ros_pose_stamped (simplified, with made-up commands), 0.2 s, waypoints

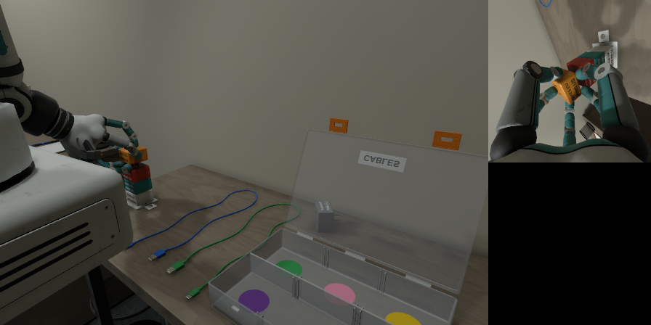R 432 286 889, 77 -10 -63, -7 97 -24, 45, tips 0 -31 146, 28 -9 145, 17 23 146, -18 25 146, -29 -9 145. Base. Camera 14 -338 1120, 77 54 -35, 56 -83 -4
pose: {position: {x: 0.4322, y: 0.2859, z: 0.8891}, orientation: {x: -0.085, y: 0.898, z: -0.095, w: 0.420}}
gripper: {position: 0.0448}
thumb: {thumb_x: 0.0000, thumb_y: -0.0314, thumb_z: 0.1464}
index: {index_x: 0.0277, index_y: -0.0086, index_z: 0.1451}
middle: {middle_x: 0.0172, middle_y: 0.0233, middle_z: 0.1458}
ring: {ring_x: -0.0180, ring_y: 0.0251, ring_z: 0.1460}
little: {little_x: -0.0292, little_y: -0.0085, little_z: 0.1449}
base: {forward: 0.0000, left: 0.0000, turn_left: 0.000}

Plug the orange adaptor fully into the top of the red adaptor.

pose: {position: {x: 0.4318, y: 0.2859, z: 0.8835}, orientation: {x: -0.085, y: 0.899, z: -0.095, w: 0.420}}
gripper: {position: 0.0290}
thumb: {thumb_x: 0.0000, thumb_y: -0.0221, thumb_z: 0.1425}
index: {index_x: 0.0228, index_y: -0.0086, index_z: 0.1435}
middle: {middle_x: 0.0108, middle_y: 0.0173, middle_z: 0.1428}
ring: {ring_x: -0.0103, ring_y: 0.0160, ring_z: 0.1411}
little: {little_x: -0.0242, little_y: -0.0066, little_z: 0.1429}
